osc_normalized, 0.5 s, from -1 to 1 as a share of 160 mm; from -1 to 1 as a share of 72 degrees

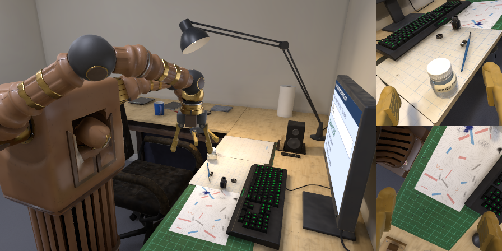R 419 120 1013, 0 0 -100, 96 29 0, 100. L 317 583 844, 67 -67 -32, -71 -70 0, 100. Camera 695 -581 1350, -36 87 -33, 93 38 0

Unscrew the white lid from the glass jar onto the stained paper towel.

[0.000, 0.000, 0.000, 0.000, 0.000, 0.000, -1.00, 0.030, -0.034, -0.044, 0.000, 0.000, 0.000, -0.40]
